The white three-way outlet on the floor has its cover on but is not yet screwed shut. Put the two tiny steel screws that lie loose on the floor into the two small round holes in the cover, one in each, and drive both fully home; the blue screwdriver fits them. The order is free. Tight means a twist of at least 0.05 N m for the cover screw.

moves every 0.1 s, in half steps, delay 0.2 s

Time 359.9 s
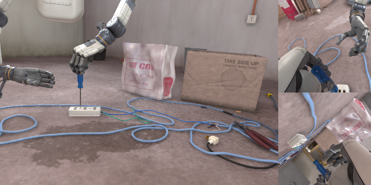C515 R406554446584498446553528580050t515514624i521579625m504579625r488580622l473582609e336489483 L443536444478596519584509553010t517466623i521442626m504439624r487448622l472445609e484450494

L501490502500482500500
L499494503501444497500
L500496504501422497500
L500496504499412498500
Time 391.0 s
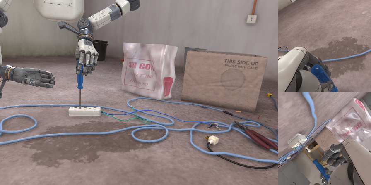C515 R406554446584497445553528580050t515514624i521579625m504579625r488580622l473582609e336489483 L442537443482596479455511589010t517466623i521443626m504439624r487448622l472445609e487457503

L502504504500602500500t500471487
L501504502500600500500
L501504502500600500500
L501506502500598500500e467524465
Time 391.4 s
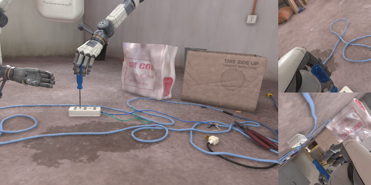C515 R406554446584498446553528580050t515514624i521579625m504579625r488580622l473582609e336489483 L442537443472596498528510595010t516466623i521443626m504439624r487448622l472445609e493448506

L501506502500594500500
L501506502500588500500
L499504503500580500500
L499496503500554500500
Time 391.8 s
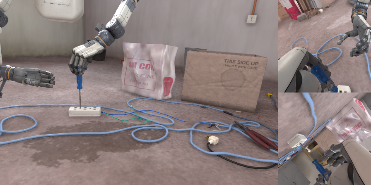C515 R406554446584498446553528580050t515514624i521579625m504579625r488580622l473582609e336489483 L442537444478596516583510555010t516466623i521443626m504439624r487448622l472445609e486451498

L499488503500518500500
L501488502500472500500
L504492503500434500500
L504496503500412500500
